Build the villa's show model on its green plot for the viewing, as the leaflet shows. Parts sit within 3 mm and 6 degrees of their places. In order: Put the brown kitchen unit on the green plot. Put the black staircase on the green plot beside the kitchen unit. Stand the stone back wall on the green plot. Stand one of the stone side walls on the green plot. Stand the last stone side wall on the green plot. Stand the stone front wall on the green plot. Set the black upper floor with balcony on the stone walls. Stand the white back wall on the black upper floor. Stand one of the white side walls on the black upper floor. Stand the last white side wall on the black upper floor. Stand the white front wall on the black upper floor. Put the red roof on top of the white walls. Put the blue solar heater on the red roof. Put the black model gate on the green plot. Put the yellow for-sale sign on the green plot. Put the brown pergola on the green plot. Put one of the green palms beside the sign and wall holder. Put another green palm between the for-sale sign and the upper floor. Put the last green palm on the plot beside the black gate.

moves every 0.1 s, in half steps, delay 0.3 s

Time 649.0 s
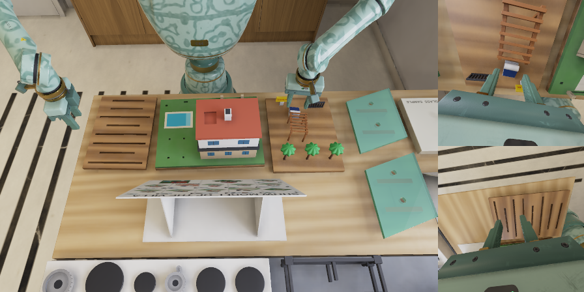C560 R389679374500600499488501599038e351606434 L563707407501600501401501512048e609611441

L501508502
L500502500
hold
hold
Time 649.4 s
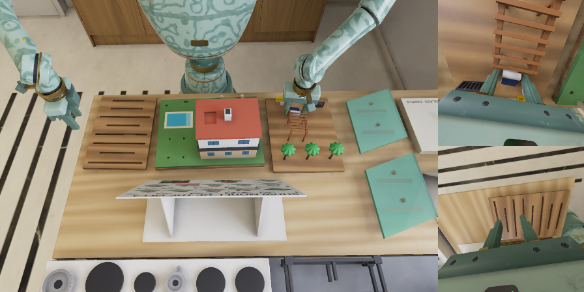C560 R389679374500600499488501599038e351606433 L563714407501600501401501512048e608614439

L500498500500500500460
L501498502500500500460
L501500502500500500460
hold
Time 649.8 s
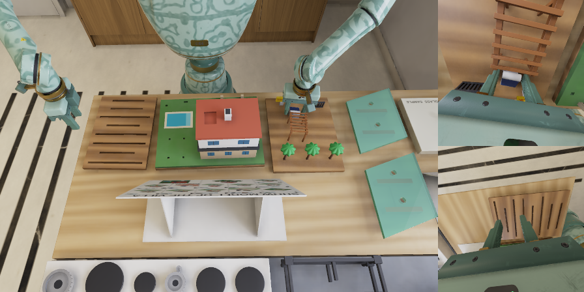C560 R389679374500600499488501599038e351606433 L563714406501600501401501512041e608614439

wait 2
L500488500
L500472500
L498450501
L498428501
